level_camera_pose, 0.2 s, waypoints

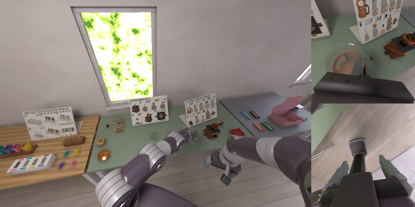R 287 581 196, 0 100 0, 93 0 -37, 94. L 307 838 609, 25 64 72, 94 0 -33, 10. Base. Camera 1867, 0 65 76, 100 0 0
R572645299500600500593500463094 L577710402525564572594500467010 B500500500

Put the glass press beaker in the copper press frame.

L577711402525564573594501467000
